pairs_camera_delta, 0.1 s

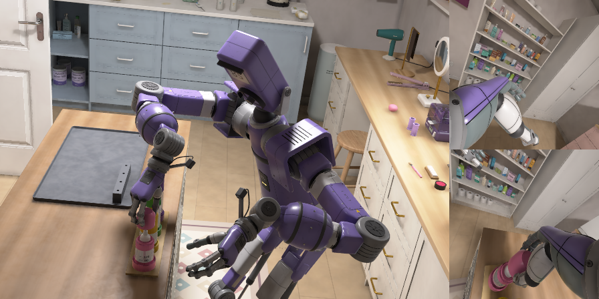R -223 192 1704, -10 88 47, -55 34 -76, 47, tips 15 15 124, 24 76 125, 6 77 125, -10 43 55. L -79 262 1441, -94 32 10, -7 -47 88, 80, tips 15 0 125, 23 -94 126, 7 -94 125, -10 -40 66. Base. Camera 1155, 10 -88 -46

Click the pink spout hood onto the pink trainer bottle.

R: position x=+1 y=+3 z=+0 rotation rx=-0.4 ry=+0.0 rz=+0.1 grip=-14 thumb thumb_x=+1 thumb_y=+14 thumb_z=-2 index index_x=+0 index_y=-7 index_z=-1 middle middle_x=+0 middle_y=-7 middle_z=-1 ring ring_x=+0 ring_y=-1 ring_z=+0 | L: position x=+0 y=-1 z=+0 rotation rx=+0.0 ry=+0.0 rz=+0.1 grip=+1 thumb thumb_x=+0 thumb_y=+0 thumb_z=+0 index index_x=+0 index_y=+0 index_z=+0 middle middle_x=+0 middle_y=-1 middle_z=+0 ring ring_x=+0 ring_y=+0 ring_z=+0 | base forward=+0 left=+0 turn_left=+0.0
